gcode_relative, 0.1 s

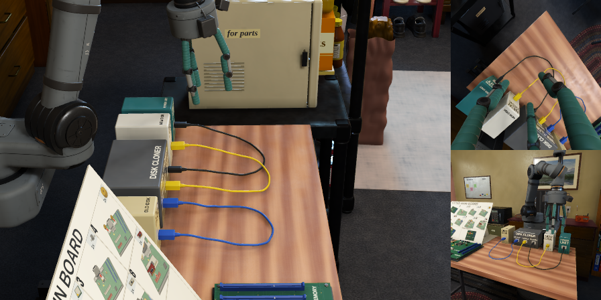R 477 224 1014, 14 1 -99, 99 1 14, 78. Camera 543 -1189 1727, -2 85 -52, 100 1 -2

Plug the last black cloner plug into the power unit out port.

M2
